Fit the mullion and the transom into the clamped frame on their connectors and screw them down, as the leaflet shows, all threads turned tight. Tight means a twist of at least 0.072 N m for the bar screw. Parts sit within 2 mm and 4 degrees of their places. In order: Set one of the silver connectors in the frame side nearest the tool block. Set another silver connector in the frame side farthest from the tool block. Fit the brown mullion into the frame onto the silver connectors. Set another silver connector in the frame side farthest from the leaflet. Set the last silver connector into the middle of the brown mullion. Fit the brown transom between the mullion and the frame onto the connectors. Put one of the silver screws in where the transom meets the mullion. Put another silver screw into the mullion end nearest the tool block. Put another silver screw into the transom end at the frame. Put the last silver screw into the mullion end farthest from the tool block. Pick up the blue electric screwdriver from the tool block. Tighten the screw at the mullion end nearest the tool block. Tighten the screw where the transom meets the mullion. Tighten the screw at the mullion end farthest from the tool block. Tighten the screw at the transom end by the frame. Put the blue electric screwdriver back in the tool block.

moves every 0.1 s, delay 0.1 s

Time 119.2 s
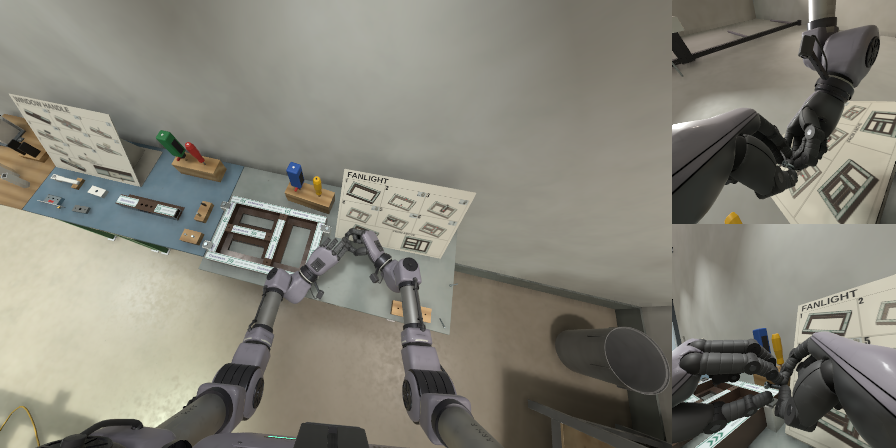C568 R508704318418550528503455589000t515539608i521550610m505544564r488542558l472539552e547650215 L505701313552538576451587490016t515468624i522437625m505438625r489460566l473463560e447650218

Lt500496500i500504500m500505500
Lt500496500i500504500m500505500
Li500504500m500505500
Lt500496500i500504500m500505500
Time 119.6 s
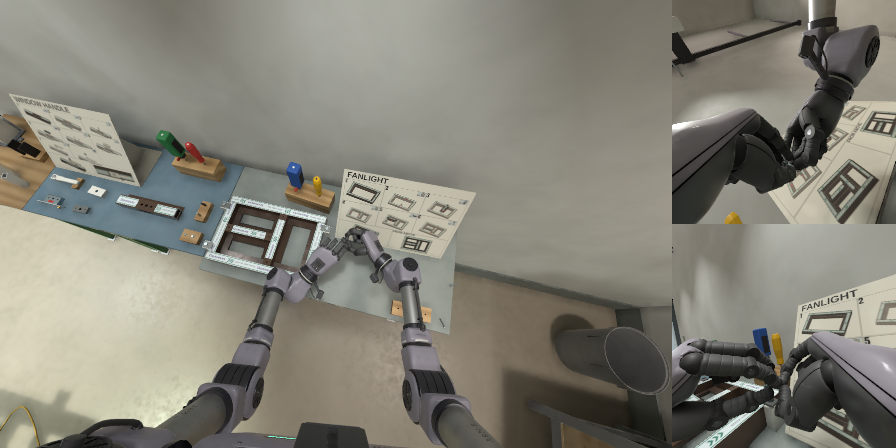C568 R508704318418550528503455589000t515539608i521550610m505544564r488542558l472539552e547650215 L505701313552538576451587490004t515463624i521442625m505445625r489460566l473463560e447650218

Lt500496500i500504500m500504500
Lt500501500i500504500
Lt500498499i500501500m500501499
Lt500495498m500502498r500500498l500500498
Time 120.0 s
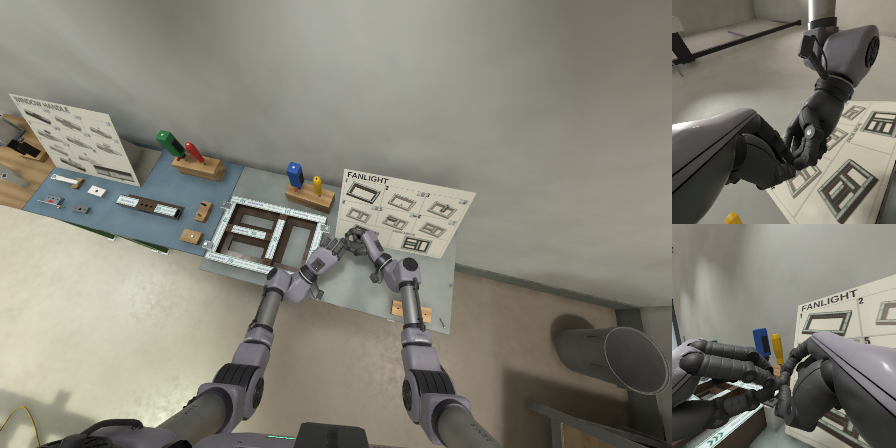C568 R508704318418550528503455589000t515539608i521550610m505544564r488542558l472539552e547650215 L505701313552538576451587490000t515462625i521446625m505449626r489460566l473463560e447650218

Lm500501499r500500497
Li500501499l500500497
Rt501502499i500497498 Li500502499m500501500r500499498
Rt499500500i500499500 L499500499r500499498l500499498
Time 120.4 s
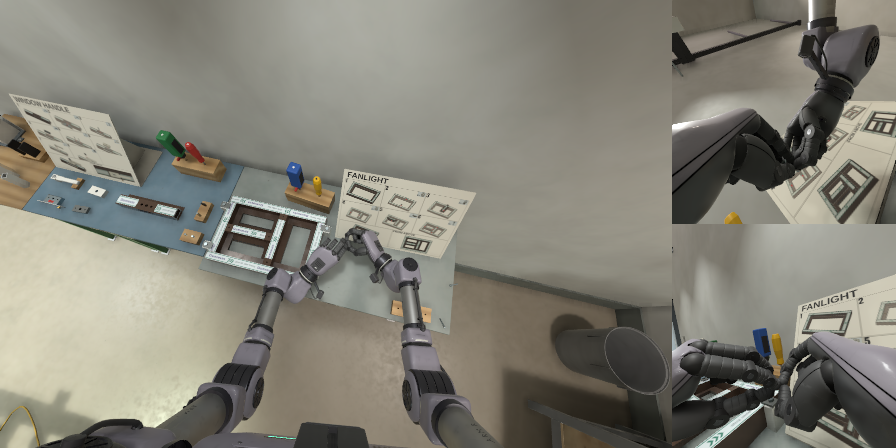C568 R508704318418550528503455589000t515539608i521550610m505544564r488542558l472539552e547650215 L505701313552538576451587490000t515460624i521446625m505449625r489460563l473462557e447650219

R499500500t500499500i500501500
Rt500499500
R500500500t500499500i500502500
Rt500498500i500502500
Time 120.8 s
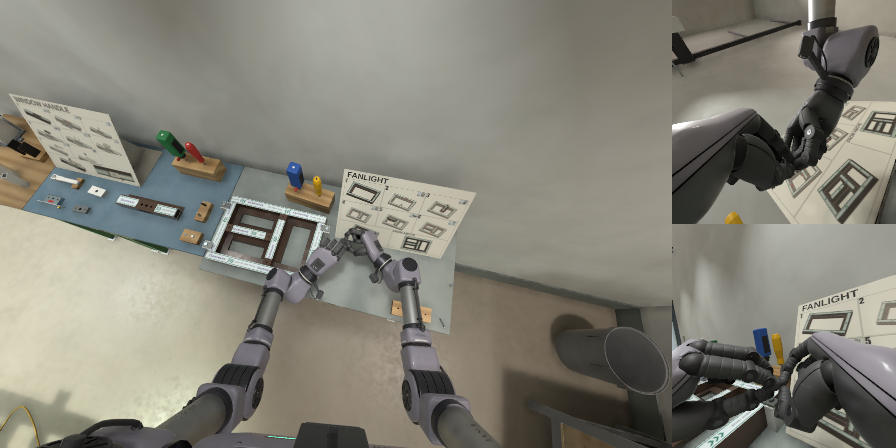C568 R507704318418550528503455589000t515537609i521551610m505544564r488542558l472539552e547650215 L505701313552538576451587490000t515460624i521446625m505449625r489459561l473462555e447650218

Rt500495500i500505500m500500501
Rt500492500i501510500m500499505r500499504l500499503
Rt500493500i501510500m500500506r500499505l500499505 L498498497
Rt501496500m500500506r500499506l500499505 L494494493
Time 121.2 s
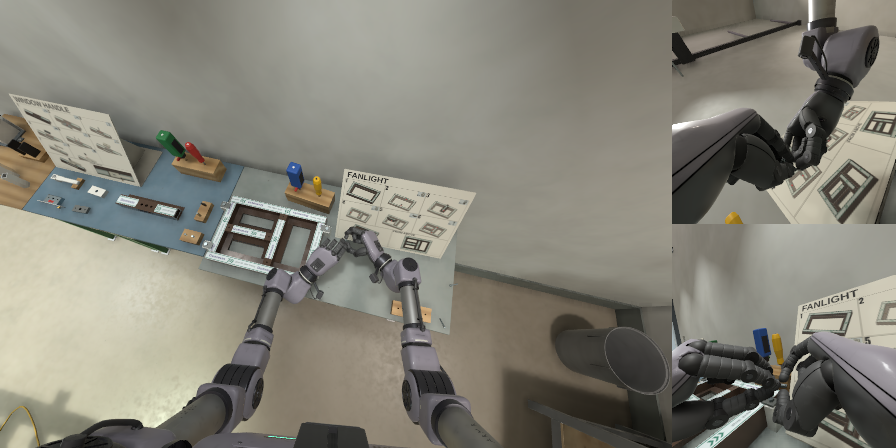C568 R508704318418550528503455589005t515531609i522559610m505544567r488541560l473538554e547650215 L505701313552538576451587490000t515459624i521446625m505449625r489459561l473462555e447650218

Rt501500500m500500505r500499504l500499504 L491493490t501498500i500502499m500502499
Rt500501500r500499503 L490492489
Ri500500499m500500502 L493493492
Rm500500501r500500501 L497497496
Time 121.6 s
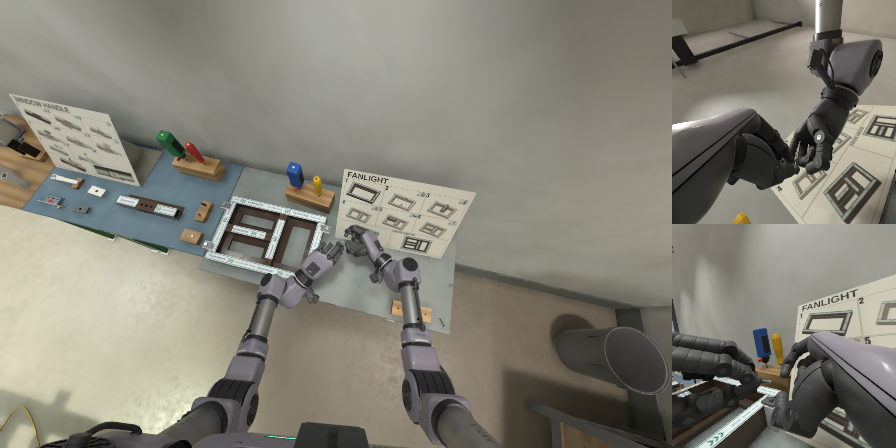C568 R507704318418550528503455589009t516530609i522563610m505544573r489540565l473537559e547650215 L501697309552538576451587490000t516459624i521447625m505450625r489459561l473462555e445650211

hold
hold
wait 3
R499500500
hold
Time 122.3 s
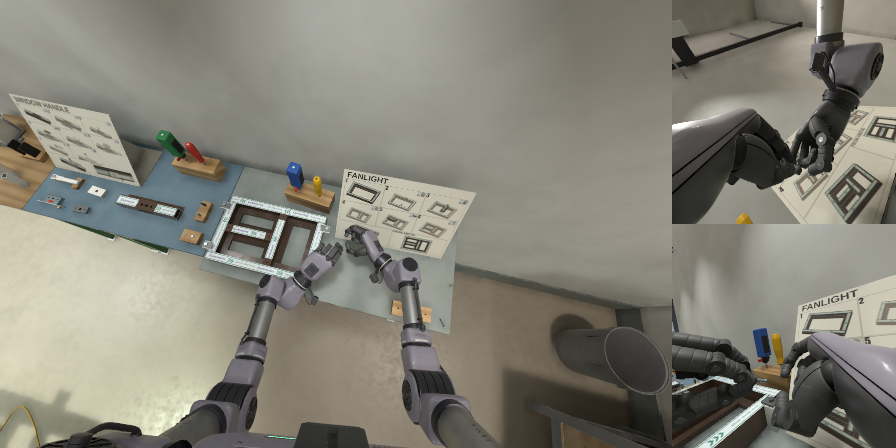C568 R507704318418550528503455589008t515530609i522563609m505544574r489540566l473537559e547650215 L501697308552538576451587490000t516459624i521447625m505450625r489459561l473462555e444650210

hold
hold
R509500497500494496500 L491501503497502503500
R519501494499487491500 L480501506493503506500
R527502492499482487500 L472501509490504509500
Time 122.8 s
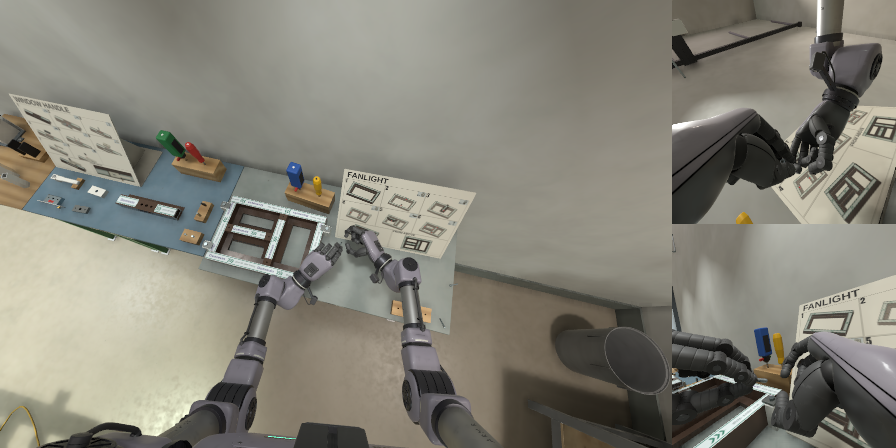C568 R509704317419552525499455589008t515530609i522563609m505544574r489540566l473537559e548650215 L499698309552541575450586489000t516459624i521447625m505450625r489459561l473462555e443650209

R532503490499478484500 L467502510487504511500
R535504489499476483500 L463502511486504512500t500498499i500501500m500500501
R535504488499475482500 L461502512486504513500
R534504487501476483500 L457502513485505515500
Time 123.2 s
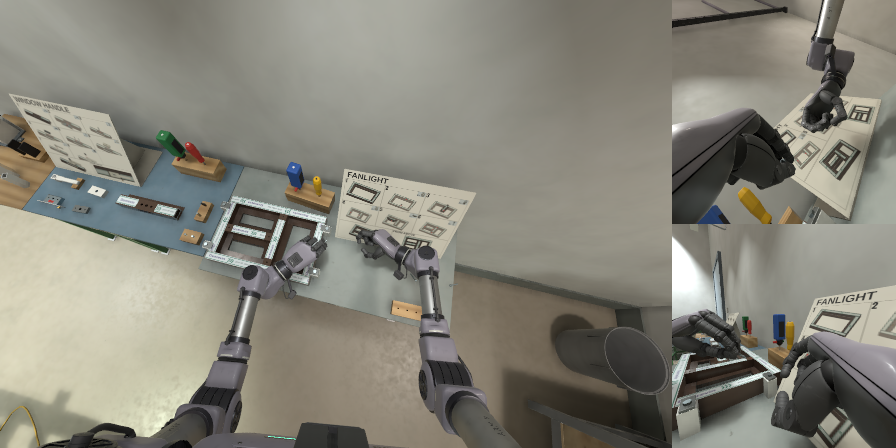C568 R522706312428570501462460584008t515530609i522563609m505544574r489540566l473537559e557649221 L485699312549561563436574479000t516459624i521446625m505450625r489459561l473462555e435650208

R533503487504476484500 L453503514483506517500m500501499
R533504487506476484500 L449504516482506519500
R532504488507476484500 L446505518482506520500
R533504486507475485500 L444506518482507523500
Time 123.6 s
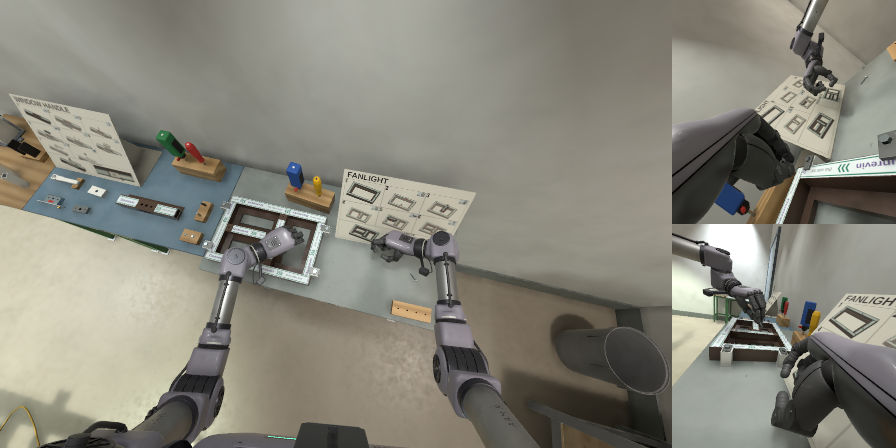C568 R538708305452586483427471562008t515530609i522563609m505544574r489540566l473537559e565646228 L464701318535584541418549470000t515459624i521446625m505450625r489459561l473462555e425649216

R532504486508476485500 L445506517482507524500
R533505485510476487500 L453511515484506520500
R533505483512476489500 L464516511488505515500
R533505483513476489500 L481519505493503509500
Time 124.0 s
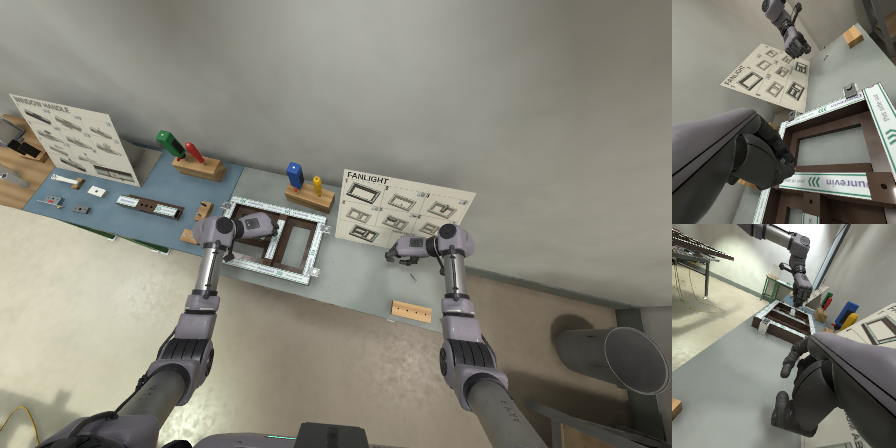C568 R553711299478596482405484528008t515530609i522563609m505544574r489540566l473537559e568645230 L440705325508598516405513471000t515459624i521446625m505450625r489459561l473462555e419645235

R532507483512477490500 L496519500
R527513486510480491500 L501513499
R520519491508485493500 Lt499499500
R509523495504493497500
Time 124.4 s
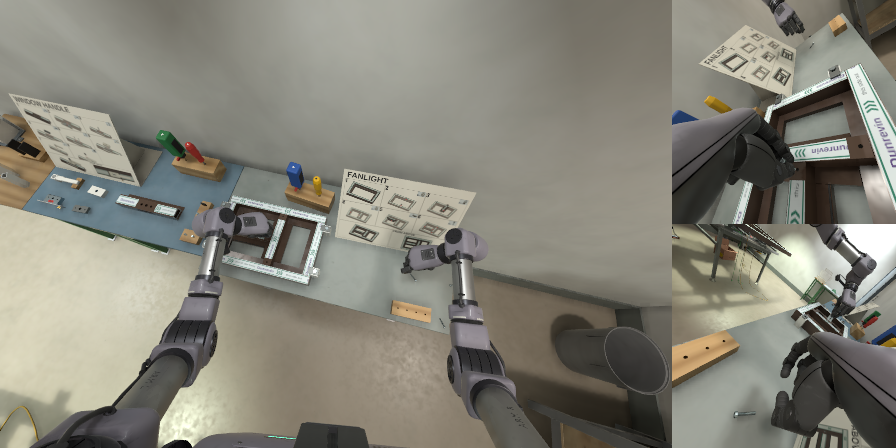C568 R568715293497600497400497493008t515530609i522563609m505544574r489540566l473537559e571645226 L435712326501600509404503473000t515459624i521446625m505450625r489459561l473462555e421643242

R503524498501498499500
R500514500 Lt501498500
hold
Li500502500
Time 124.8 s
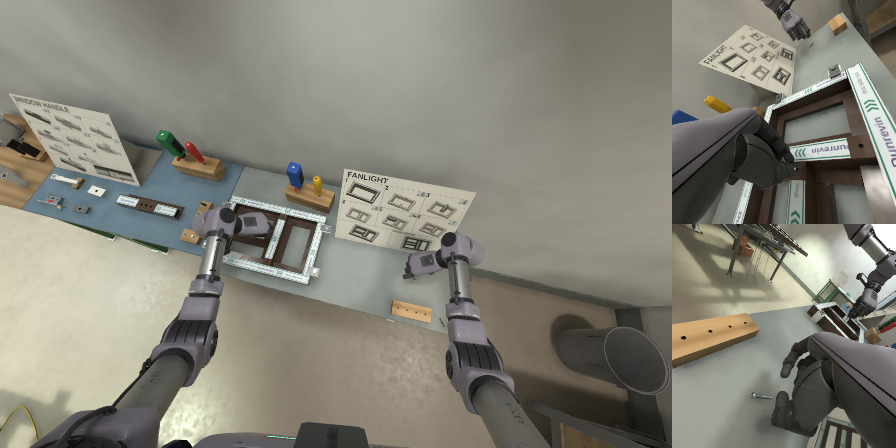C568 R570723291500600500401500487008t515530609i522563609m505544574r489540566l473537559e570645229 L434712326501600509404503473000t515459624i521446625m505450625r489459561l473462555e421644241

Lt500498499m500501500
R500501500 Lt500497499i500503499
R500503500 L500501499m500502500
R500504500 L500503499499500500500
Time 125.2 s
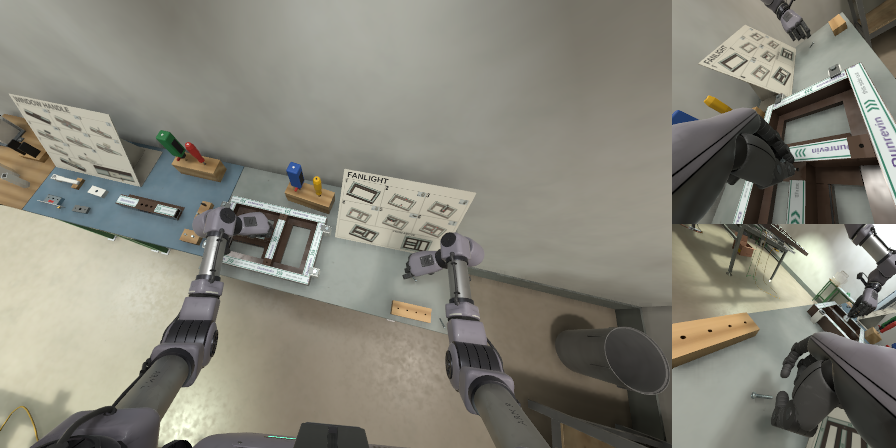C568 R570723291500600500401500487008t515530609i522563609m505544574r489540566l473537559e570645229 L435712326501600509404503473000t515459624i521447625m505450625r489459561l473462555e421644241

R499505500 L500504499498500500500
R499505500 L500503500
R500505500
R500505500 L500501500
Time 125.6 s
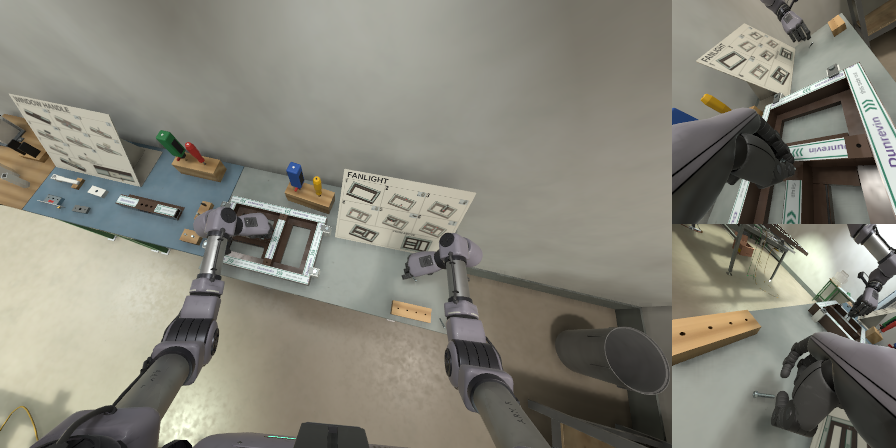C568 R570725291500600500401500487008t515530609i522563609m505544574r489540566l473537559e570645230 L435714325501600508404503473000t515459624i521448625m505451626r489459561l473462555e422643242

R500505500
R500505500 L500501501
R500505499 L500501501
R499504500 L501501501
